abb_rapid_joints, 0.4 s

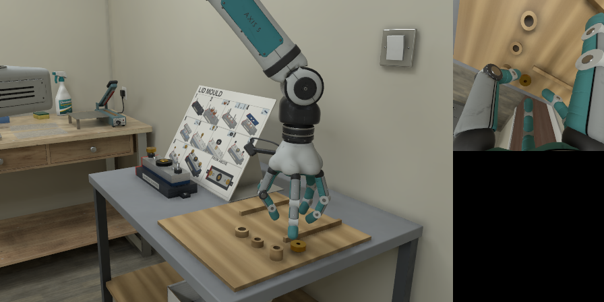R joints 59 59 81 0 41 -9, 375 -526 85, 0 1 -100, 63 -78 -1, 53, tips 0 -35 147, 112 -36 130, 20 28 146, -20 28 146, -106 -34 135. Torso joints 841. Base. Camera -347 -787 413, 84 48 -26, 50 -87 1
MoveAbsJ [59.2,58.6,80.8,0.5,41.2,-8.6], vmax, fine, tool0;
g_MoveTo 53.4;
Set_thumb [0.0,-34.8,146.5];
Set_index [112.4,-36.4,129.5];
Set_middle [20.2,28.1,146.1];
Set_ring [-20.4,28.1,146.4];
Set_little [-106.4,-34.3,135.0];
Set_torso [841.4];
Set_base [0.0,0.0,0.0];

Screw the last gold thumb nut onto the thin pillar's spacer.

MoveAbsJ [60.6,63.6,75.7,-0.1,41.0,-13.6], vmax, fine, tool0;
g_MoveTo 53.7;
Set_thumb [0.0,-34.9,146.5];
Set_index [111.9,-36.6,130.1];
Set_middle [20.7,28.9,146.3];
Set_ring [-20.5,28.1,146.3];
Set_little [-110.6,-35.7,130.9];
